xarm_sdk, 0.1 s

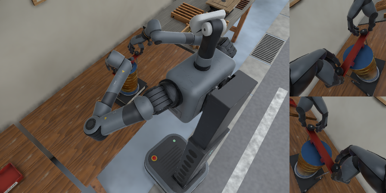R 542 -49 329, 1 -2 -100, 81 59 0, 34, tips 17 22 124, 26 72 125, 6 72 124, -15 72 121. L 505 144 328, -1 -1 -100, -96 27 1, 34, tips 17 -22 123, 26 -72 125, 6 -72 124, -15 -72 121. Base. Camera -255 582 1274, 43 -38 -82, -66 -75 0
right.set_servo_cartesian([541.5, -48.8, 329.0, -179.8, 1.1, 125.9])
right.set_gripper_position(298)
right.move_thumb(16.7, 21.6, 123.8)
right.move_index(25.8, 71.8, 124.9)
right.move_middle(5.6, 71.6, 124.5)
right.move_ring(-14.8, 71.8, 120.7)
left.set_servo_cartesian([505.1, 144.1, 327.6, 179.7, -0.8, -105.9])
left.set_gripper_position(300)
left.move_thumb(16.8, -21.6, 123.4)
left.move_index(25.8, -72.0, 124.7)
left.move_middle(5.6, -72.0, 124.3)
left.move_ring(-14.8, -72.0, 120.9)
base.move(0.0, 0.0, 0.0)

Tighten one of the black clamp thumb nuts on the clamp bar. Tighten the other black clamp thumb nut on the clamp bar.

right.set_servo_cartesian([542.4, -49.1, 329.7, -179.9, 0.8, 126.0])
right.set_gripper_position(293)
right.move_thumb(17.2, 21.8, 123.7)
right.move_index(26.2, 71.6, 124.5)
right.move_middle(5.6, 71.8, 124.5)
right.move_ring(-15.1, 71.5, 120.7)
left.set_servo_cartesian([505.0, 144.2, 327.9, 179.7, -0.8, -105.9])
left.set_gripper_position(302)
left.move_thumb(16.2, -21.3, 123.4)
left.move_index(25.6, -72.2, 124.3)
left.move_middle(5.6, -72.2, 124.2)
left.move_ring(-14.9, -72.2, 121.0)
base.move(0.1, 0.0, 0.0)
